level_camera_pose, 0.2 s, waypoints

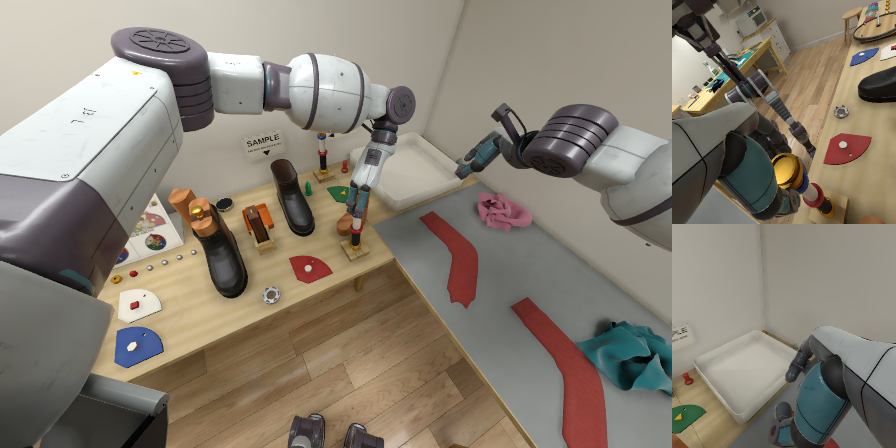R 330 383 498, -37 87 33, 61 -4 79, 18, tips 24 31 133, 25 85 135, 9 55 93. L 68 483 463, -4 100 -1, 33 3 95, 49, tips 21 -22 153, 34 -92 155, 9 -91 154. Base. Camera 1502, 0 78 62, 100 0 0
R582596375463587533561496579018t500500500i500500500m500500500 L517621366496600499533503595049t500500500i500500500m500500500 B500500500

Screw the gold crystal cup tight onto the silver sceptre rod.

R582596375463587533561496579019m500500499 L517621366498600497487502599056t501504500i499496500m500497500 B501500500
